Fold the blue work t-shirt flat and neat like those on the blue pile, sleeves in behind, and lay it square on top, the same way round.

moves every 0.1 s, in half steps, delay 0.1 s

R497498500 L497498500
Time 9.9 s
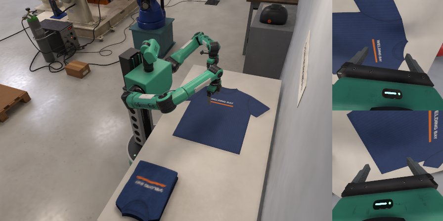C543 R562785574500600500557500582110e484744523 L573799677500600500557500582110e555772763

R491500494499502498500 L497500502500504500500
R482502488497506500500 L496504505500512500496
R473502483494510499500 L497508507500518500500
R468502479493512500500 L499510508500520500497
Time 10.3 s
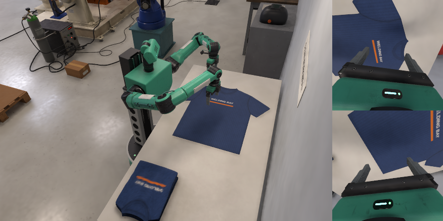C543 R560785573500600499559501580110e483743522 L573799677499600500562501579106e555773763

R465504476493514500500 L498512511500524500500e499526506
R464504474491514501500 L498514511502526499496e500530507
R460506472491514501500 L499516513502528499500
R456506470490516500500 L499514513500530500497
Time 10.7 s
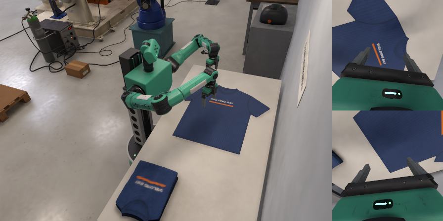C543 R553786568499600493567506574110e478742519 L574803680500600500575500566099e555778764

R454506467490518500500 L498514514500532500500
R451506466488518501500 L499516516500532500496
R451506466488518501500e467488484 L499518516500532500500
R451506466488518501500e465486486 L499518516500534500496
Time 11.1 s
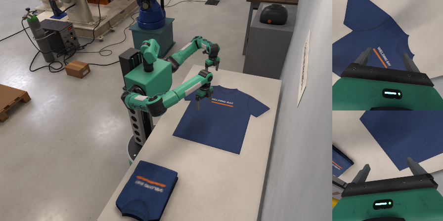C543 R544788561498599485576512564110e471740514 L574806683499600500588501548092e553783766

R450506464488520501500 L497518517500536497500
R450506464488520501500 L500518517500536497496
R450506464490520500500 L499518516500536500500
R450506464488518501500 L499518516500534500497
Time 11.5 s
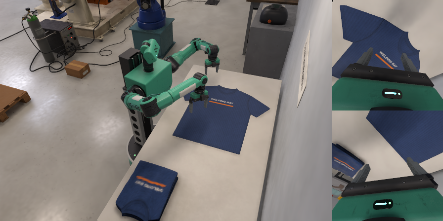C543 R534790553495597477584517552110e463738510 L574811686500600500597500523084e550789769

R450508464488518501500 L499518516500534500500
R451506466488518501500e463484492 L499518516502534499496
R452506468490518500500e463478497 L499516516502534499500
R454504469490518500500e467486494 L499516516500532500497
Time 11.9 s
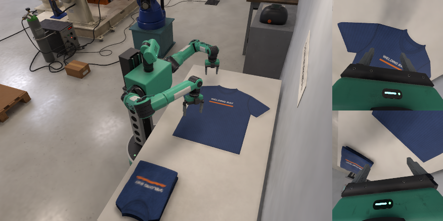C543 R524791546491595470590521538110e455736507 L575815689500600500600500498077e547793771

R456506470490518500500e468486496 L499516516500530500500
R460506472491516501500e467476506 L499514513500528500500e486506508
R461504476491514501500e470476507 L498512511502526499500e487500509
R462502478493514500500e473488500 L498512511502524499496
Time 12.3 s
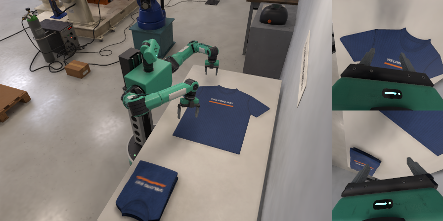C543 R516793540487593465594523525110e447732507 L575819692500600500597500476074e543797773

R467502477493512500500 L499510508500522500500
R470504479493510500500 L500508507500518500500
R481502487496506501500 L499506506500512500500
R491500494
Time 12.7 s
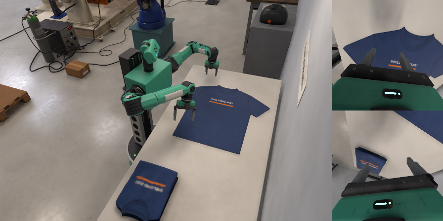C543 R510794536484591461596524516110e441731506 L575821694500600500592500462070e541799774

hold
hold
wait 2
R494498499 L496496501
L494494499
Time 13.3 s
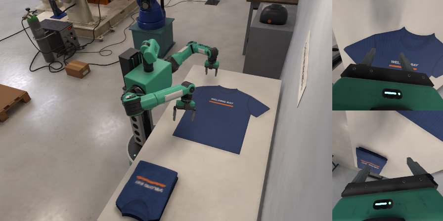C543 R509794535483591461596525516110e441731506 L575821695500600500592500461070e540799774

R494498499
hold
hold
R501520512502508496494 L498504501499502498497
R505544524507514493488 L500508503
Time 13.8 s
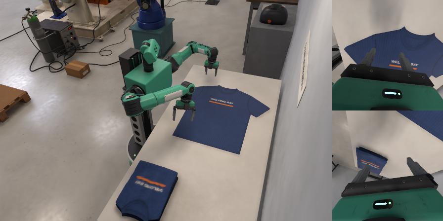C543 R509794535483591461596525516110e440731506 L575821694500600500592500461070e540799774

R505556528509516491500 L500512503
R505554528509518491495e521516495 L500512503
R504552527510518490500e519516496 L500514503
R504550527510516490494e517520493 L498516504502500499496
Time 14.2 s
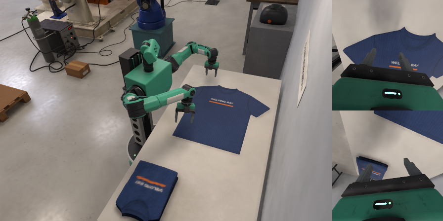C543 R511804540484593468598519506093e445734505 L575824695500600500592500460067e539800775

R505548524511516492500e516522491 L498516504e493494505
R505548521510516493494 L498516501500500500500e493492505
R505548521509516491500 L498518501
R502548520509516491494 L500520503500500500496
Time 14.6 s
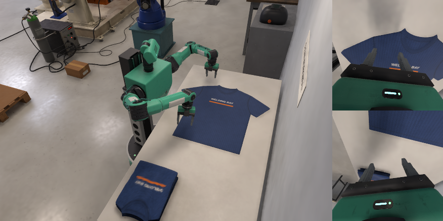C543 R512815546486596476599513495081e448738503 L576828696500600500592500460063e537800776

R502546520510516490500 L500520503
R503544518510516490494 L498520501
R503544515509516491500 L498522501
R502544513509516491495 L498522501499500498497
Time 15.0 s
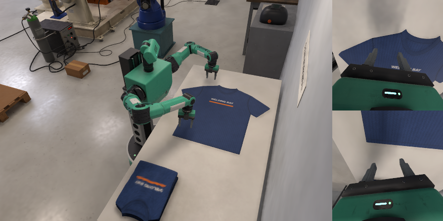C543 R513824550489598483599508485069e450744501 L576832696500600500592500460059e536801776

R502544513510516490500e503522490 L498522501
R503540510510516490494 L496524501
R501540509510516493500 L498524501
R501540509510516493494 L498524501500502500496
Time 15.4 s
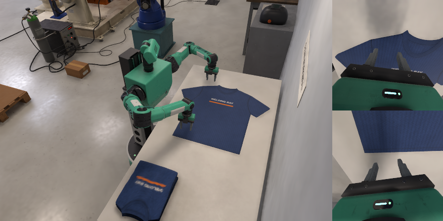C543 R514834553495600492596503473058e451748499 L576838696501600500592499460056e534801777

R502540506509516491500 L498524501
R501540504509516491500 L497526500
R498540501505510494500 L497528500
R497538500 L497532500
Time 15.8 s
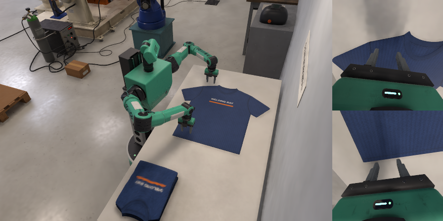C543 R515843554499600499592500461052e451755496 L576843697500600500591499460052e532801778

R497538500e512514499 L497536500
R498536501 L497538500
R500532500 L498534501
R497528500 L498528501
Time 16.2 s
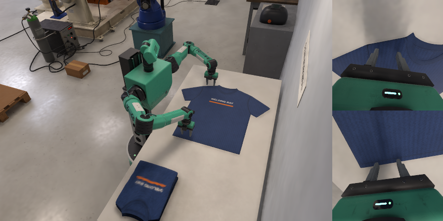C543 R515851554500600499592499460052e453758496 L576851696500600500592500460052e532801778

R496520498 L497520500
R497516500 L497514500e506486498
R497512500 L497512500e508484497
R497510500 L497510500
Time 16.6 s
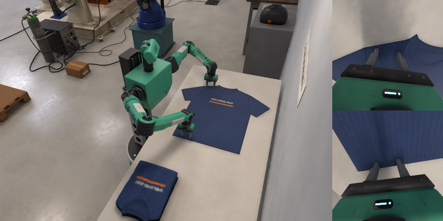C543 R515857554500600499592500460052e454761496 L577857696500600500592499460052e532799778

R497508500 L497506500
R500506500 L497508500
R500502500
hold
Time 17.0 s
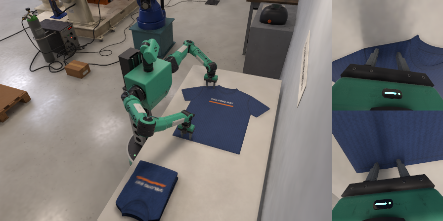C543 R515858554500600499592499460052e455762496 L576858697501600500592499460052e532798778

hold
R500502500 L497506500
R500504500500500500492 L497504500500500500492
hold
R497504500
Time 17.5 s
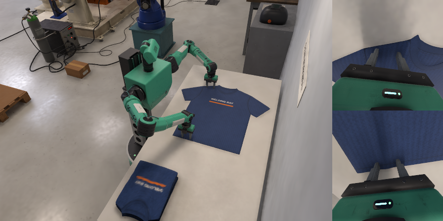C543 R515859554500600499592500460044e455762496 L576858697500600500592500460052e532798778

hold
hold
L497504500500500500490
R497504500500500500495 L498504501500500500495
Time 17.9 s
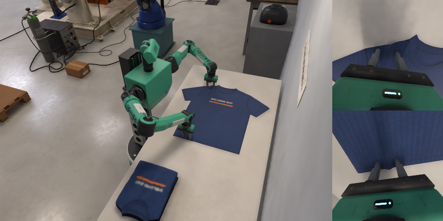C543 R515859554500600499592500460044e455762496 L576858696500600500592500460037e532798778

L498504501500500500504
hold
hold
R497504500500500500493 L497504500502500499492
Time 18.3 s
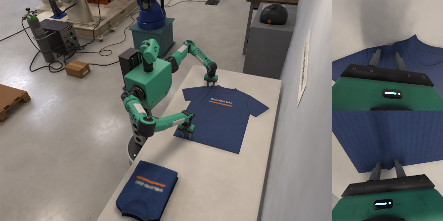C543 R515859554500600499592500460040e455762496 L577858696500600499591500460041e532798778

hold
hold
hold
R497504500500500500495 L498504501500500500495
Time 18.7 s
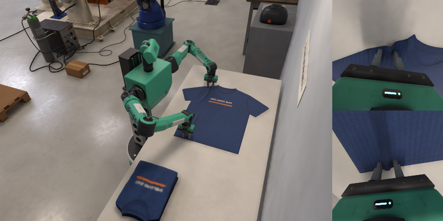C543 R515859554500600499592500460033e455762496 L576858696501600500591499460033e532798778

hold
R497504500500500500493 L498504501500500500493
hold
R499504498500500500494 L498504501500500500494
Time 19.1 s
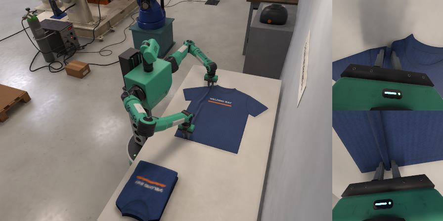C543 R515859554500600499592500460022e455762496 L577858696500600500591499459022e532798778

hold
hold
R497504500500500500494 L498504501502500499494
hold
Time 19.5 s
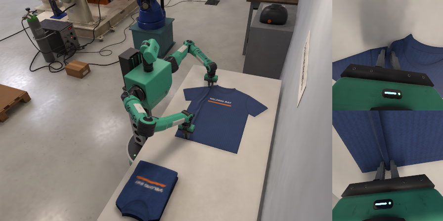C543 R515859554500600499592500460011e455762496 L577858696501600499591499459011e532798778

R497504500500500500496 L497504500500500500496
hold
hold
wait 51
R499494498 L498496501
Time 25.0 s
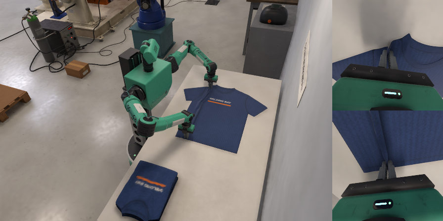C543 R515859554500600499592499460005e455762496 L577858696501600499591499459006e532798778

R499486498 L500486500
R503478498 L503476498500500500495
R505472497 L505470497
R505470494 L508470497
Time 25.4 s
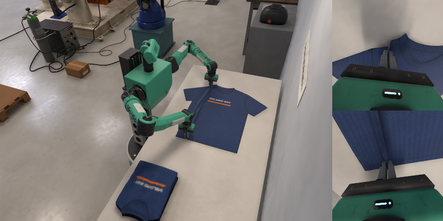C543 R516855554500600499592500460005e455761496 L577854696501600499591499459004e532798778

R507470493 L508470497
R511468492500500497500 L511466495
R514464492e497480507 L515464494500498497500
R520460490498500497500 L520460490499498496500
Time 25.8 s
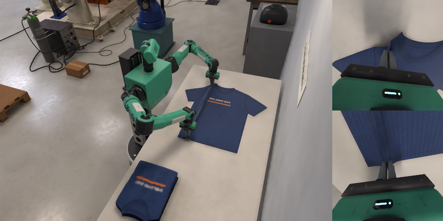C543 R518849552501600500592499460005e453759496 L580848695501600499591499459004e534797777

R523458488498500497500 L526458489499500496500
R528456485499502496500 L530454486499500496500
R530454483499500496500 L533452484499500496500
R533452484497500495500 L534452483499500496500
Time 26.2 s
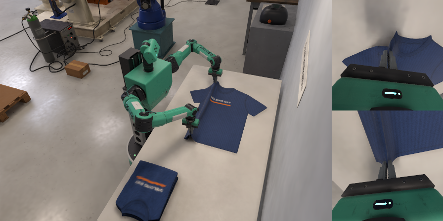C543 R524840550503600499591496460005e452754497 L586839693504600499592496460004e539795775

R534452483 L537452483498500497500
R536452482498500497500 L537452483497500495500
R536454482499500496500 L537452483498500494500
R534454483498500494500e507484510 L534452483499500496500
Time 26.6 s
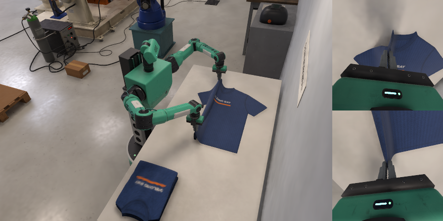C543 R532830546506600497591493460005e453751499 L594829689506600497591493460004e545791772

R533454484e508480511 L533454484499500496500
R531456485498500497500 L531458485499500496500
R530458486498500497500 L530458486499500496500
R530458486499500496500 L531458485499500496500
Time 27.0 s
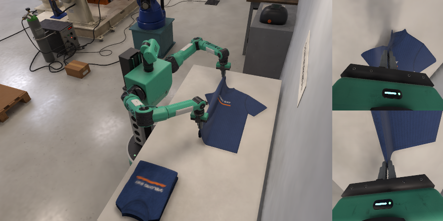C543 R540821543509600496591490460005e454747501 L601820686509600496591490460004e551786768

R528460485499500496500 L530458483499500496500
R528460485498500497500 L528458485498500497500
R528460485498500497500 L530460486498500497500
R530460486498500497500 L530462486499500496500
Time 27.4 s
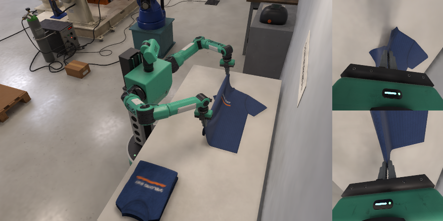C543 R546813540511599495591488460005e456745502 L608812683511599495591488460004e556782764

R528462485499500496500 L530462486499500496500e519474479
R528462485499500496500 L530460483498500494500e518472480
R528462485498500497500 L531458485
R530460486498500497500e520486518 L530462486499500496500
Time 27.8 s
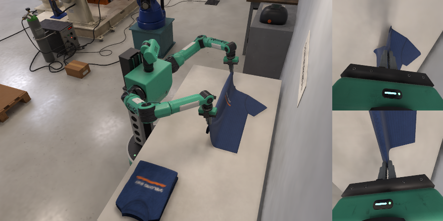C543 R553805537513599494591486460005e459744505 L615804680514599494590485460004e560777759

R530462486498500497500e519488516 L530464486
R530464486499500496500e519490516 L530462486499498496500
R527468486499500496500e519494513 L527464486499500496500
R516478488498500497500 L516476491498500497500
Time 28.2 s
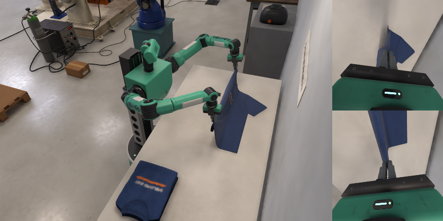C543 R560798534515599493590483460005e462741508 L622797677516599493590483461004e564772755

hold
hold
L497498500
hold
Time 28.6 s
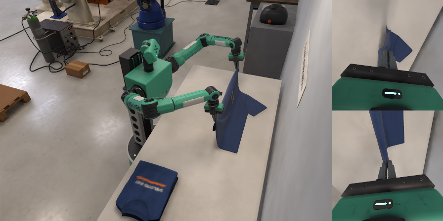C543 R562796534516598492590482461005e463740509 L623795677516598492590482460004e565771753

hold
hold
hold
hold
